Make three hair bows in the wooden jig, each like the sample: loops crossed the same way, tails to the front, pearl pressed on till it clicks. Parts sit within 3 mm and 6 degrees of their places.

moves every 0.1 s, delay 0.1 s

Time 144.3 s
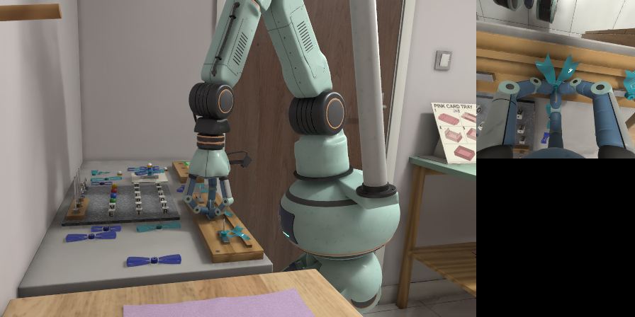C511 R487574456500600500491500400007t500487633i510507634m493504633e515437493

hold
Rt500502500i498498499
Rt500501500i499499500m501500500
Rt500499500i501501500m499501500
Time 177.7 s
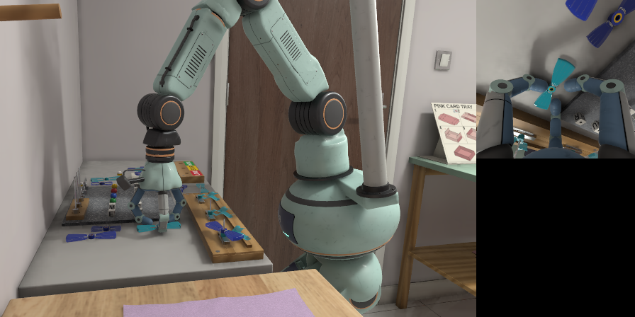C511 R461581449500600500465500594028t500479633i519511633m481511632e501449485

Rt500503500i496498500m504498500
Ri496498500m504498500
Rt500498500i496497500m504497500
Ri496497500m504497500
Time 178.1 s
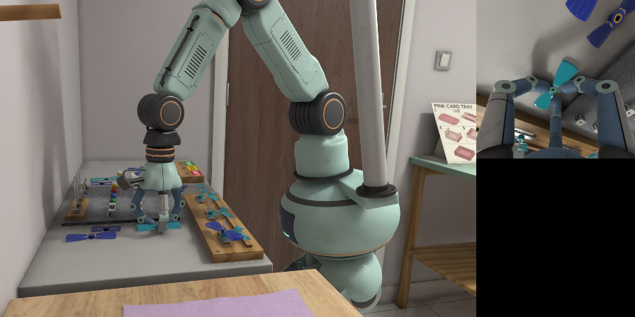C511 R461580449500600500465500594020t500482633i515509633m484510632e501449485

Ri496497500m504497500
Ri496497500m504497500
Ri496498500m504498500
Ri496498500m504498500
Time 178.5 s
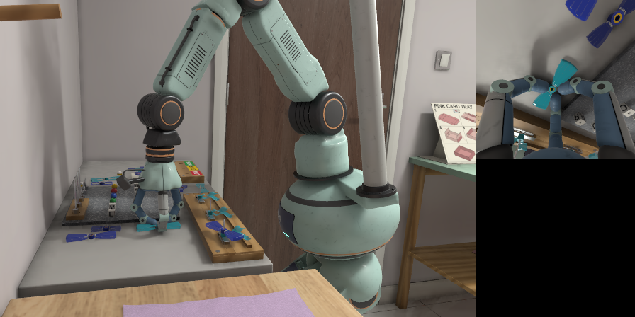C511 R461581449500600500465500594015t500480632i511506633m489507632e501449485

Ri496498500m504498500
Ri496497500m504497500
Ri496497500m504497500
Rt500502499i499499499m501499499
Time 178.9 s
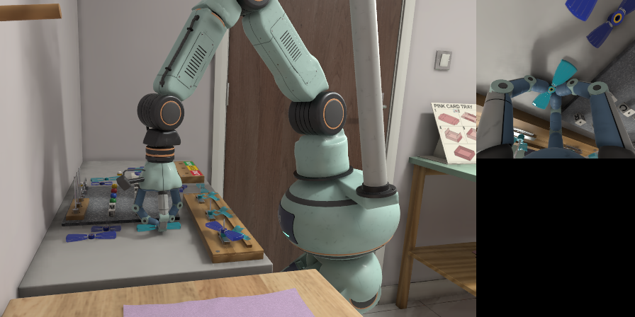C511 R461580449500600500465500594009t500479633i507504633m493504633e501449485

Rt500503499
hold
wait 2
R500500500
R500498500
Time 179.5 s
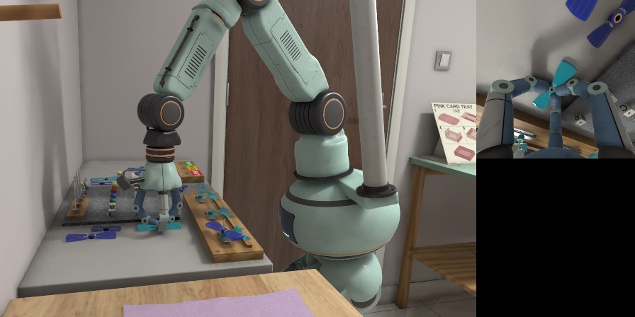C511 R461581449500600500465500594008t500481632i507504632m493504632e501449485

R500495500
R500491500500499500500
R500483499500495500500
R502475499500490500500
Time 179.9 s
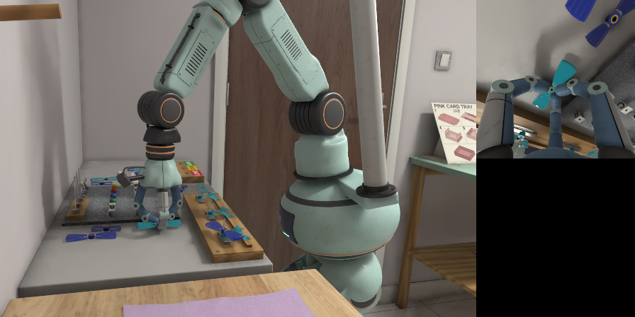C511 R461579449500600500464500593008t500481632i507504633m493504632e502448486

R505472497500486499500
R507473495500483499500
R509476493501482500500
R512481491501483500500
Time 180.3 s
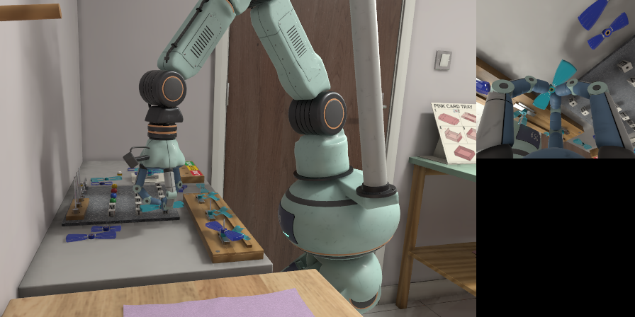C511 R463567448500600500446500584008t500481632i507504633m493504632e508443490

R516486489500482500500
R519490486500480500500
R524495483500476500500
R528499480500473499500
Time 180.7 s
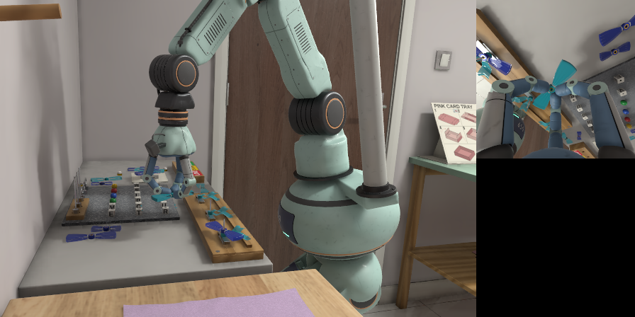C511 R470561443500600500425500566008t500481632i507504633m493504632e513439491

R533500477500470499500
R536501475500469500500
R535502476500473500500
R529503480500479499500
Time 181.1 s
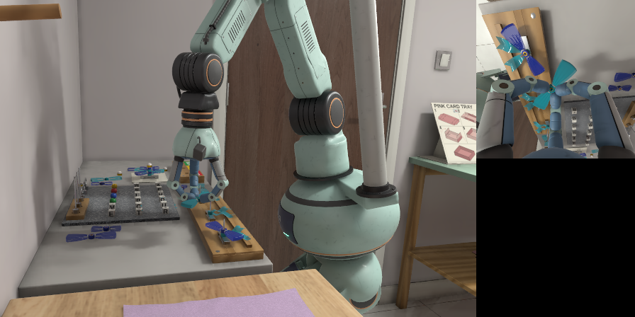C511 R484560434500600500404499528008t500481632i507504633m493504632e518438488

R522505484499485499500
R516507488499491499500
R509507494500496500500
R503506498500499500500
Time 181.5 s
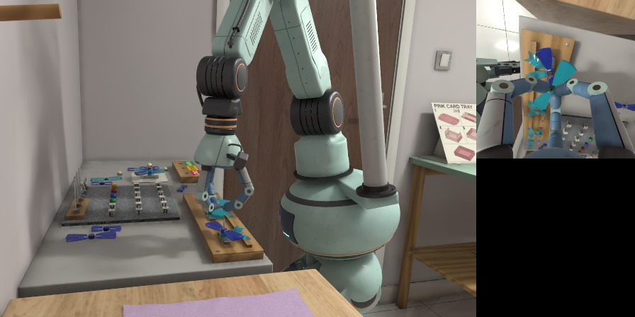C511 R494562427500600500400500504008t500481632i507504633m493504632e520439484

hold
R500501500
hold
hold
hold
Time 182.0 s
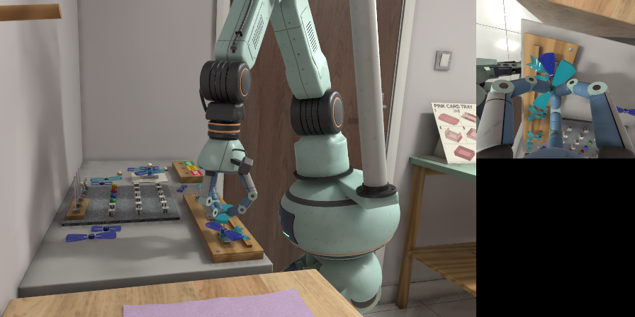C511 R495564426500600500400500503008t500481632i507504633m493504632e520439482

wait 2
R500503500
R500506500
R500508500
R500508500
R500508501
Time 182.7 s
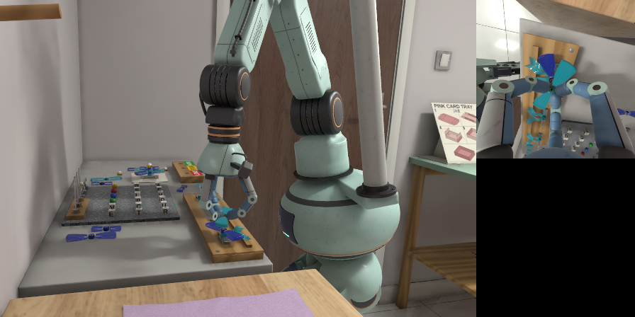C511 R495566426500600500400500503008t500481632i507504633m493504632e519440481

R500509500
R500508500
R500506500
hold
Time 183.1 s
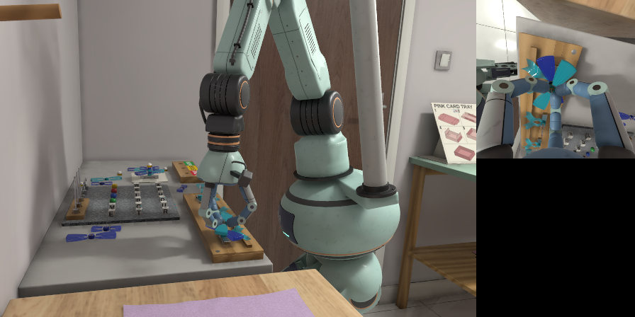C511 R495570427500600500400500503008t500481632i507504633m493504632e518441479

R500501500
hold
hold
Rt500501500
Rt500500499i499500500m501500500
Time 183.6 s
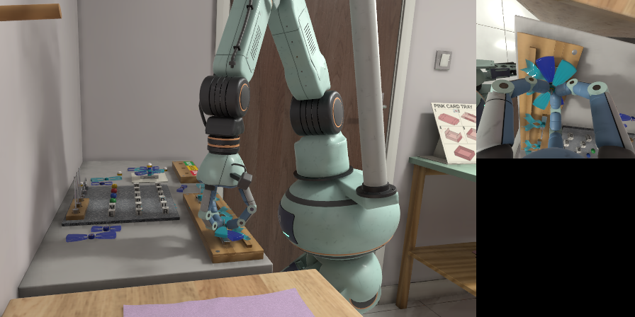C511 R495570427500600500400500503008t500481632i507504633m493504632e517442479

Rt500498500i502501500m498501500
Rt500495500i504502500m496502500
Rt500491500i513507500m488507500
Rt500494500
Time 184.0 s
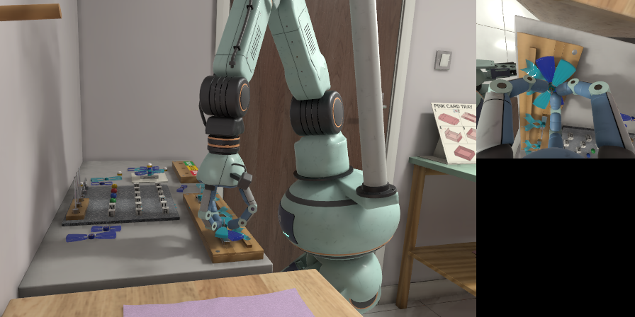C511 R495570427500600500400500503014t500477633i509505632m491505632e517442479

Rt500501500m491505500
hold
Ri501501500
hold
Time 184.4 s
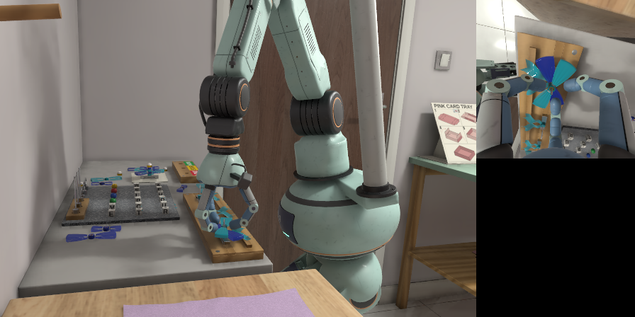C511 R495570427500600500400500503030t500476633i520511633m481511632e517442479

hold
hold
R500494500
R500488500t500494500i505503500m495503500
R498484500t500489504i516509510m484509511
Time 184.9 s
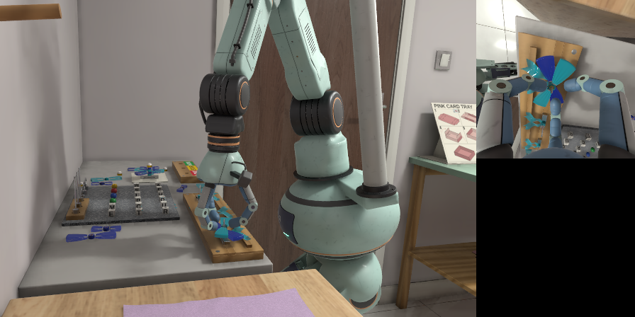C511 R495569427500600500400500503031t500477633i520512633m480512632e518441479

R493483500500497500500t500484512i517509513m484509513
R481486499500489500500t500485512m487507511
R468491499500480500500i505503504
R457496499500470500500
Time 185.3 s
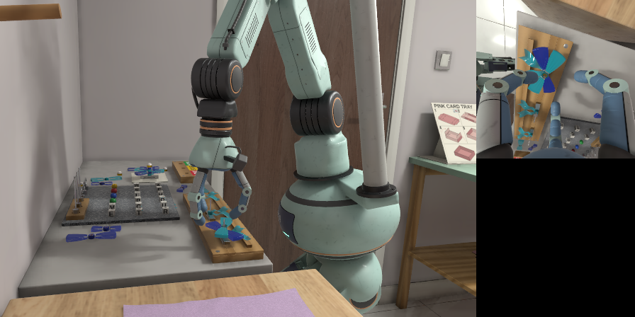C511 R490562426500600500400500492068t500459644i537521645m463521645e518440483

R452499499500462500500
R453501499500458501500
R456501499500457501500
R458500499500456501500
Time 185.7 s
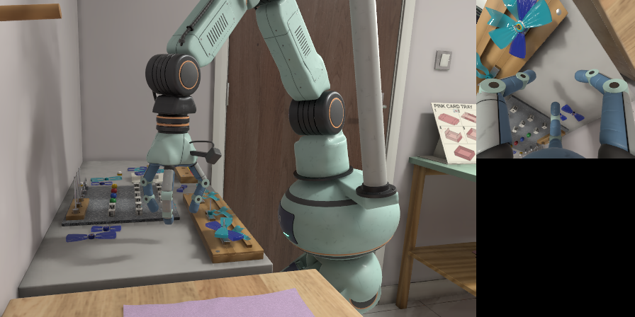C511 R470562425501600500420500440070t500457645i537521645m462521646e511444481

R459500499500457501500
R458500499500457501500
R458500499500458501500
R460502499500462501500
